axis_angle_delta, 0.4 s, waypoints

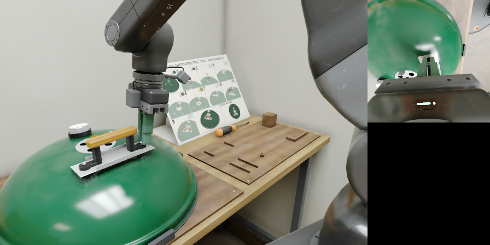R 475 199 154, -2 15 -99, -99 -15 0, 8. Camera -78 359 410, 84 -40 -36, -44 -90 -2

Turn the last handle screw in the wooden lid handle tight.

position: -0.5 0.1 0.1; rotation: 0.01 0.01 -1.00 37.4; gripper: 2.3
